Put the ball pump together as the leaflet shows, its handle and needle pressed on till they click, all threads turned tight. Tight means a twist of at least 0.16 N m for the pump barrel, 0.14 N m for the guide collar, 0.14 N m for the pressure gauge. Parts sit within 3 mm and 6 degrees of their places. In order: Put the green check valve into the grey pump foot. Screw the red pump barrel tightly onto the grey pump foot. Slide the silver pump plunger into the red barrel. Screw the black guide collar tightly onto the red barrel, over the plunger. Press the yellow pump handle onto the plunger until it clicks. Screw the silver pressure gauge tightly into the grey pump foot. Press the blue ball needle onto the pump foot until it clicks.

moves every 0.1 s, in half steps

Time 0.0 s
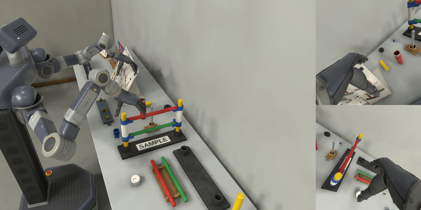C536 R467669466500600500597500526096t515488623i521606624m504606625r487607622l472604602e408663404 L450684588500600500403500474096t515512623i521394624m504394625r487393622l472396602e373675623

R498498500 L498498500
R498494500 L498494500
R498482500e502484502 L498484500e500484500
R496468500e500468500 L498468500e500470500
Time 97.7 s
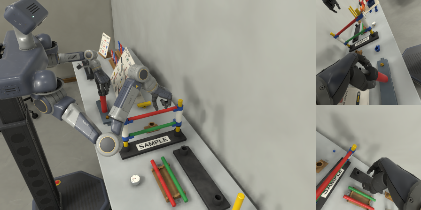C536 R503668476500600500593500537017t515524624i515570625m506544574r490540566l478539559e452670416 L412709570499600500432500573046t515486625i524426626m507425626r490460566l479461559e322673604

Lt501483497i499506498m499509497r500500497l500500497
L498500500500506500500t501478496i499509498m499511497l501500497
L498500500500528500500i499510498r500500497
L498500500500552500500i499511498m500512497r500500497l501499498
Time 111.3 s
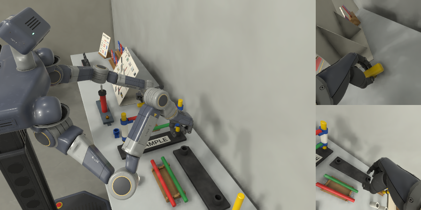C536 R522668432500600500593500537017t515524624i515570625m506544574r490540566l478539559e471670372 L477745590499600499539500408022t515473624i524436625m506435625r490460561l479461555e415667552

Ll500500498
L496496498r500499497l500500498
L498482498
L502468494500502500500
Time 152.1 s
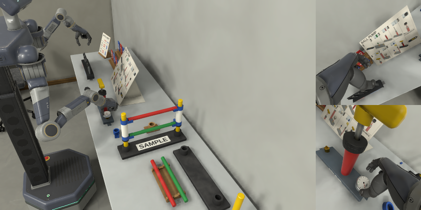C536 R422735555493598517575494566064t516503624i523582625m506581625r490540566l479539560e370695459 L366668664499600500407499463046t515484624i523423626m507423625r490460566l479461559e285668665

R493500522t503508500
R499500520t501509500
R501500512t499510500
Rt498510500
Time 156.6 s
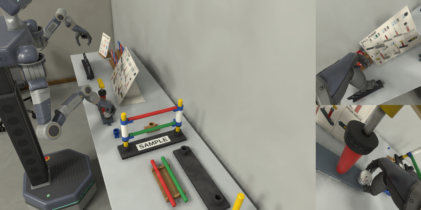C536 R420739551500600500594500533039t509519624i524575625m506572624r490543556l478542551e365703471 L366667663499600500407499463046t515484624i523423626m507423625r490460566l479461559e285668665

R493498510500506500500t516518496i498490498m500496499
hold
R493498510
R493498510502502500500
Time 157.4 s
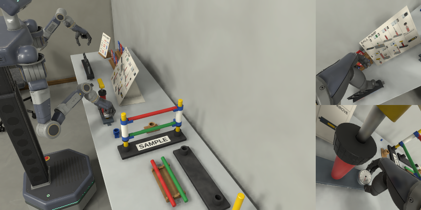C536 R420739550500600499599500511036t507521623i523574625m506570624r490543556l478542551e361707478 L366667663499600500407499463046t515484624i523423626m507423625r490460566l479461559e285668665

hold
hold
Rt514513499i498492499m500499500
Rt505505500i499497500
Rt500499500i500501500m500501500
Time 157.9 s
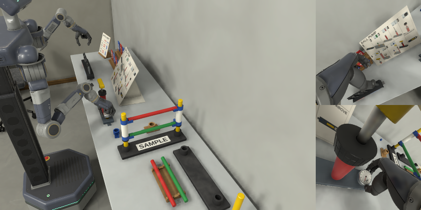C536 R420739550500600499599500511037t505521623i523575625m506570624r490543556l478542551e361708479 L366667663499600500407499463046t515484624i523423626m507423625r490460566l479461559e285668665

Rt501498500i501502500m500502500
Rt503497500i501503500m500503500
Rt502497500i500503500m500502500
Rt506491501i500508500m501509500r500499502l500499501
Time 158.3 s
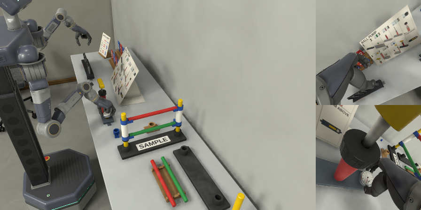C536 R419739552500600500599500510045t506516623i524578625m505575625r490543556l478542551e361708480 L366668664499600499407499463046t515484624i523423626m507423625r490460566l479461559e285668665

Rt509491501i500506500m501510500r500498506l501498505
Rt507495501i500503500m501509500r500499504l501499504
Rm500503500r500499506l501499506
Rt501501500m500499500r500499505
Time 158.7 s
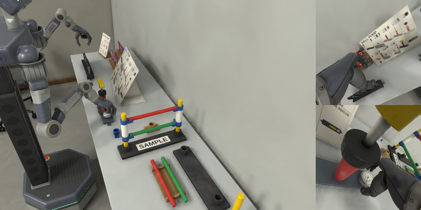C536 R419739552500600500599500511060t514509624i524584625m506585625r490541562l479539557e360708480 L366668664499600499407499463046t515484624i523423626m507423625r490460566l479461559e285668665

Rt501501500r500499505l500499504
Rr500500502l500500502
Rr500500501
hold
R500498498500498500500
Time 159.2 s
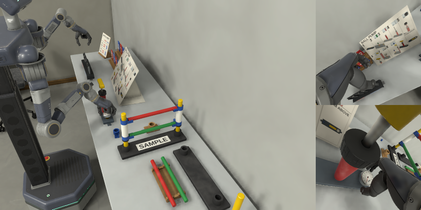C536 R419739552500600500599500511059t515509624i523584625m506584625r490540566l478539559e360708480 L366668664499600499407499463046t515484624i523423626m507423625r490460566l479461559e285668665

R500498500500476500500
R500500500500450500500
R498500498500438500500
R498498496502438500500e536454434
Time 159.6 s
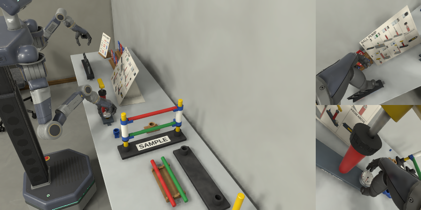C536 R419739552500600499592501540059t515509624i523584625m506584625r490540566l478539560e367702469 L366668664499600499407499463046t515484624i523423626m507423625r490460566l479461559e285668665

R498498498502460500500
hold
R498498500500498500500
hold
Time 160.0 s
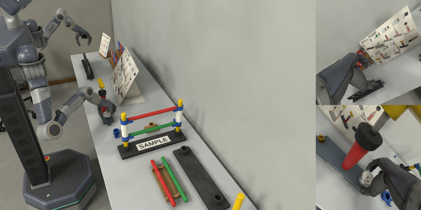C536 R419739552500600499583500556059t515509624i523584625m506584625r490540566l478539560e370698464 L366668664499600499407499463046t515484624i523423626m507423625r490460566l479461559e285668665

R500498498
R500486498
R500470498t500504500i500496500m500497500
R506462496500504500500t500512500i500488500m500489500
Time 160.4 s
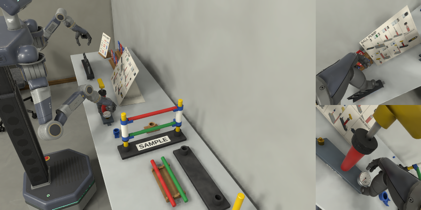C536 R419734552500600500583500556054t515512624i523581625m506582625r490540566l478539560e370698465 L366668664499600500407499463046t515484624i523423626m507423625r490460566l479461559e285668665

R518462493500510500500t500512500m500488500
R537456490500520500500t500504500i500499500m500499500
R551446485500528500500i500498500m500499500
R553442481500530500500t501500500m500499500
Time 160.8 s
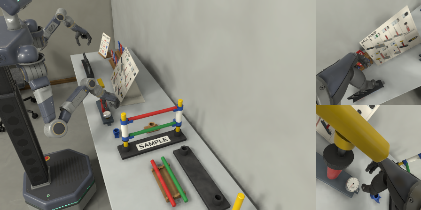C536 R427725550500600500590501544041t515519624i524575625m506576625r490540566l478539560e374701471 L366668664499600500407499463046t515484624i523423626m507423625r490460566l479461559e285668665

R547442481500528500500t501508499i500494499m500494499r500500499l501500499e551490523
R539458487500524500500t500501500i501500500m500500501r500500501l501500500
R537480490500520498500t500506499i500497500m500498500r500500499l500500499
R551502491500522498500t500499501i500501501m500500501r500500501l500500501
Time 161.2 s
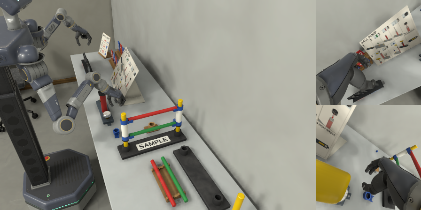C536 R438717547500600500597501524032t515524624i524570625m506572625r490540565l479539559e383699475 L366668664499600500407499463046t515484624i523423626m507423625r490460566l479461559e285668665

R569518493500526500500t500505499i499498499m500497499r500500499l500500499
R579524493500520500500t500498500i500501500m500499500r500500501l500500501
R581522493500510498500m500501500e536480506
R565516494500504498500m500501501
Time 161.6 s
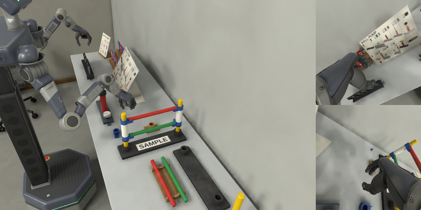C536 R453721547499600500599501512032t515524624i524571625m506571625r490540566l478539560e390696478 L366668664499600499407499463046t515484624i523423626m507423625r490460566l479461559e285668665

R544510495
R520504495
hold
hold
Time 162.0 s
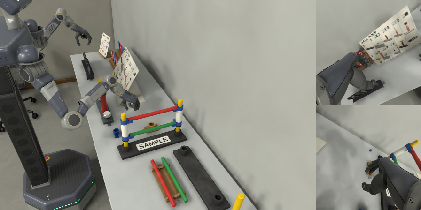C536 R459723546499600500599501512033t515522624i524571625m506571626r490540566l478539560e393694479 L366668664499600500407499463046t515484624i523423626m507423625r490460566l479461559e285668665

hold
hold
hold
B503500500
B512500500
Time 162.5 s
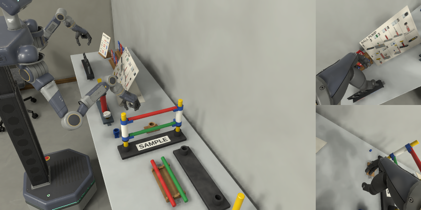C536 R459722546500600500599500512033t515522624i524571625m506571626r490540566l478539560e393694479 L366667664499600500407499463046t515484624i523423626m507423625r490460566l479461559e285668665

B525501500
R506504502 B537502500
B544502500
B547502501
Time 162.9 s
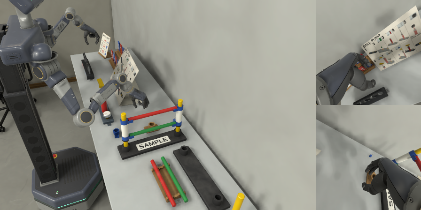C536 R475723553500600500599500512033t515522624i524571625m506571626r490540566l478539560e406694485 L382668671499600499407499463046t515484624i523423626m507423625r490460566l479461559e299668672

B544502501
B536502500
B524501500
B511501500
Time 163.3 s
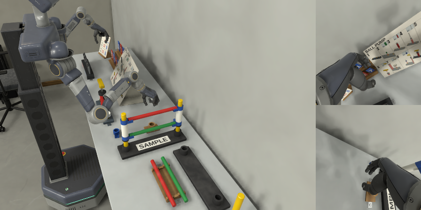C536 R488723560499600499599501512033t515522624i524571625m506571626r490540566l478539560e421694492 L395668678499600499407498462046t515484624i523423626m507423625r490460566l479461559e313668678

hold
hold
hold
R504502500
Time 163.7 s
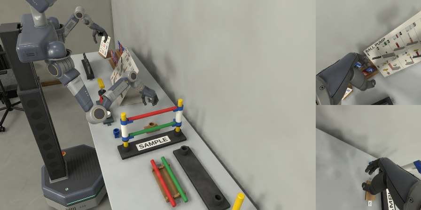C536 R487722559500600500599500512033t515522624i524571625m506571626r490540566l478539560e421694492 L393667677499600500407499462046t515484624i523423626m507423625r490460566l479461559e313668678

hold
hold
hold
hold
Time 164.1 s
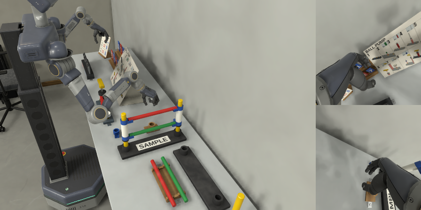C536 R488723560500600500599500512033t515522624i524571625m506571626r490540566l478539560e421694492 L394668677499600499407499463046t515484624i523423626m507423625r490460566l479461559e313668679

hold
R518502495
R541506493
R565506488
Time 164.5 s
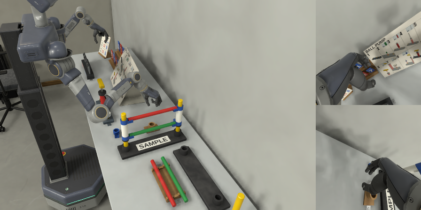C536 R494724559499600499599501512033t515522624i524571625m506571626r490540566l478539560e423693493 L394668677499600500407499462046t515484624i523423626m507423625r490460566l479461559e313668679

R583506484
R596504480e545462511
R600506481e549458517
R599512483e546460525
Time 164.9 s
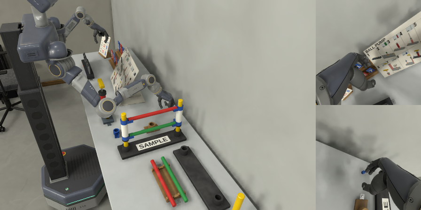C536 R515725555499600499599501512033t515522624i524571625m506571626r490540566l478539560e433685495 L394668677499600500407499462046t515484624i523423626m507423625r490460566l479461559e313668679

R591520484
R565532486
R537542490
R514542495
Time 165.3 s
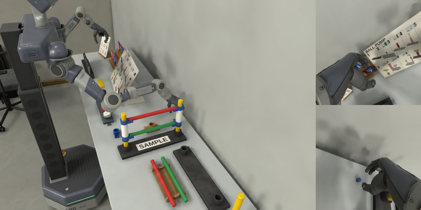C536 R528733553499600500599501512033t515522624i524571625m506571626r490540566l478539560e439681502 L394668677499600499407499462046t515484624i523423626m507423625r490460566l479461559e313668679

R502536498
R498520500
hold
R498500498
hold
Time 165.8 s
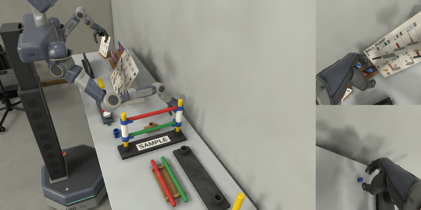C536 R528737553500600500599500512033t515522624i524571625m506571626r490540566l478539560e438682503 L394668677499600500407499462046t515484624i523423626m507423625r490460566l479461559e313668679

hold
hold
hold
R496500500
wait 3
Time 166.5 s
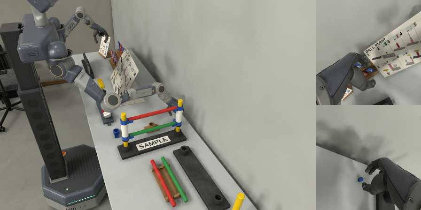C536 R528737553500600500599500512033t515522624i524571625m506571626r490540566l478539560e438682503 L394668677499600499407499462046t515484624i523423626m507423625r490460566l479461559e313668679

R500512498
R502528498
R502538500
R502538500
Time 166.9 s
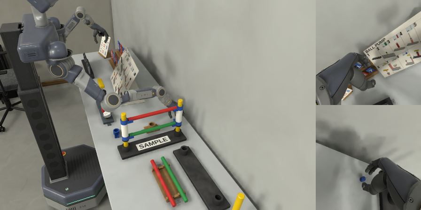C536 R528744553499600500599501512033t515522624i524571625m506571626r490540566l478539560e438683505 L394668677499600500407499462046t515484624i523423626m507423625r490460566l479461559e313668679

R498534498
R498528498
R498516500
hold
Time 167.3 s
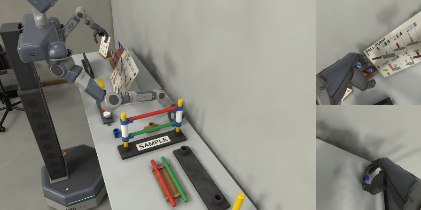C536 R528749553500600500599500512033t515522624i524571625m506571626r490540566l478539560e437684507 L394668677499600500407499462046t515484624i523423626m507423625r490460566l479461559e313668679

R498500498
Rt500503500i500496500m500495499
Rt500504500i500495500m500494499
Ri500495500m500494500
R498498498t500503500i500495500m500495500
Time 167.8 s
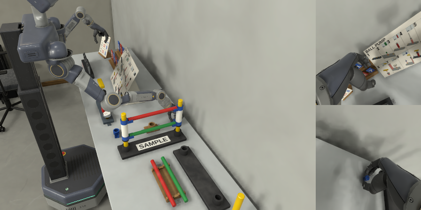C536 R528749553500600500599500512025t515526624i524566625m506566625r490540566l478539560e437684507 L394668677499600499407499462046t515484624i523423626m507423625r490460566l479461559e313668679

Rt500503500i500495500m500495500
Ri500495500m500495500
Rt500503500i500495500m500495500
Rt500503500i500495500m500495500
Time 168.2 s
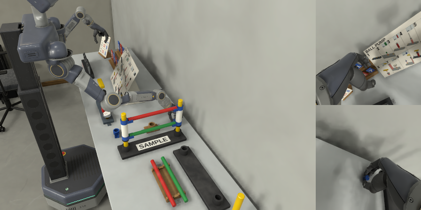C536 R528749553500600500599500512016t516529624i524560625m506560625r490540566l478539560e437684507 L394668677499600499407499462046t515484624i523423626m507423625r490460566l479461559e313668679

Rt499504500i500495500m500495500
Rt499501500i500494500m500495500
Ri500499500m500499500
Rt501508498i499497498m500497498r500500499l501500499
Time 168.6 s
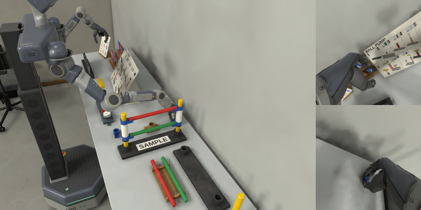C536 R528749553500600500599500512012t515528625i524556626m506556626r490540566l478539560e437684507 L394668677499600499407499462046t515484624i523423626m507423625r490460566l479461559e313668679

Rt502515496i498496498m500495497r500500497l501500497
Rt502519494i498493497m499492496
Rt502517495r500500497l501500497
Ri498490497m499491496r500500497l501500497
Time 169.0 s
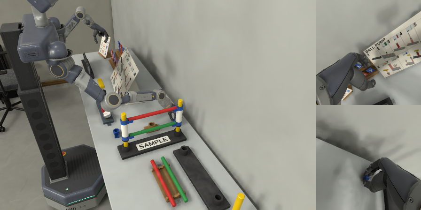C536 R528749553500600500599500512009t516532624i524557626m506556625r490540563l479539557e437684507 L394668677499600499407499462046t515484624i523423626m507423625r490460566l479461559e313668679

Rr500500497
Ri498490496r500500497l500500498
Rt501516495r500500497l500500498
R498496498
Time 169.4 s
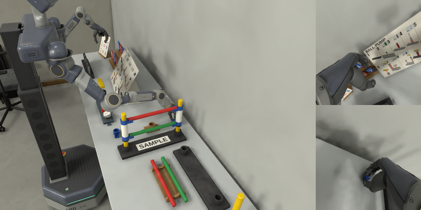C536 R528749553500600500599500512008t516532624i523556625m506555625r490540560l479539554e437684507 L394668677499600499407499462046t515484624i523423626m507423625r490460566l479461559e313668679

R498480498r500501498l500501498
R494460498e503490482
R477444490e492496463
R455436481m500493497r499501499l500501499
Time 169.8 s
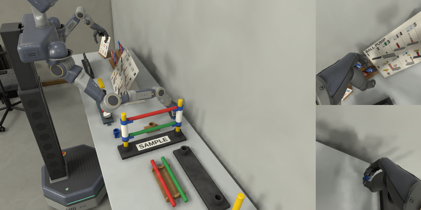C536 R528743553500600500599500512008t516532624i523556625m506555625r490541558l479540552e436684502 L394668677499600499407499462046t515484624i523423626m507423625r490460566l479461559e313668679

R432440471
R418450464
R414458464t501516495r500501499l500501499e445530448
R418462466e449524456
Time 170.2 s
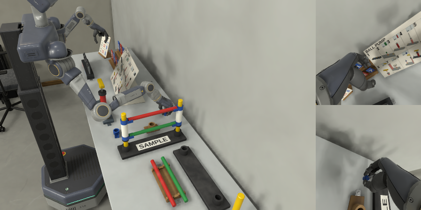C536 R510730545500600500599500512009t515532624i524556625m506555625r490541557l478541551e425690490 L394668677499600499407499462046t515484624i523423626m507423625r490460566l479461559e313668679

R438468474e462516471
R459478483
R478490493
hold
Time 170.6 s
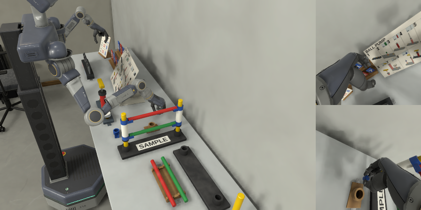C536 R501725541500600500599500512009t515532624i524556625m506555625r490542556l478542551e419693486 L394668677499600500407499462046t515484624i523423626m507423625r490460566l479461559e313668679

hold
hold
B499500500
B493502500
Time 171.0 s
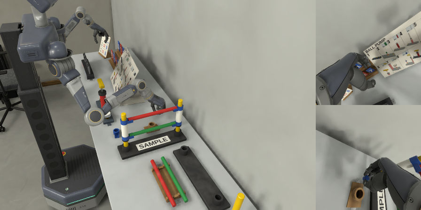C536 R501725542500600500599500512009t515532624i524556625m506555625r490542556l478542551e419693486 L394668677499600499407499462046t515484624i523423626m507423625r490460566l479461559e313668679

B480504500
B466507499
B454510499
B447512499
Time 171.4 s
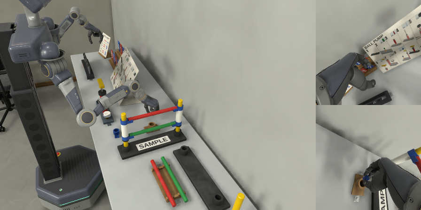C536 R488725539499600500599501512009t515532624i524556625m506555625r490542556l478542551e405693483 L381668675499600500407499463046t515484624i523423626m507423625r490460566l479461559e300668676

B443513499
R502500502 B443513498
B447512498
B455510499
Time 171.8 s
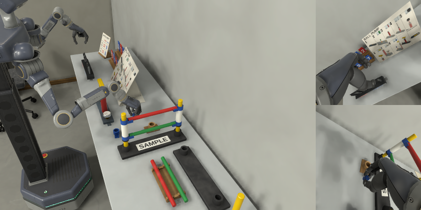C536 R464725534500600500599500511009t515532624i524556625m506555625r490542556l478542551e380693479 L358667671499600500407499463046t515484624i523423626m507423625r490460566l479461559e276668672

B466507500
B479504500
hold
hold
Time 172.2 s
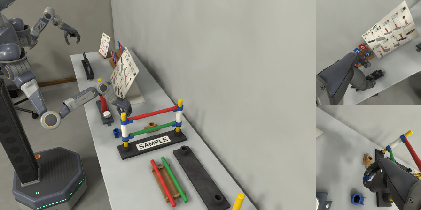C536 R451724532500600500599500511009t515532624i524556625m506555625r490542556l478542551e370693477 L345667668500600500407499463046t515484624i523423626m507423625r490460566l479461559e265668670

hold
hold
hold
hold
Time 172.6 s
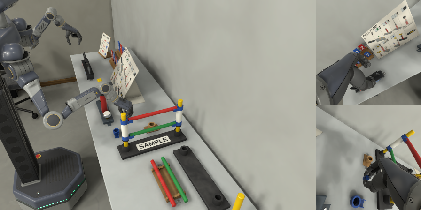C536 R453725532499600500599501511009t515532624i524556625m506555625r490542556l478542551e370693477 L347668669499600499407499463046t515484624i523423626m507423625r490460566l479461559e266668670

hold
hold
hold
hold
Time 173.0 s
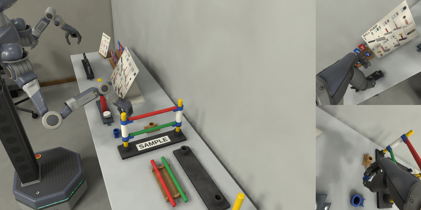C536 R452725532500600500599501511009t515532624i524556625m506555625r490542556l478542551e370693477 L346668668499600499407499463046t515484624i523423626m507423625r490460566l479461559e266668670

R482488493
R461476490
R436466492
R418460495
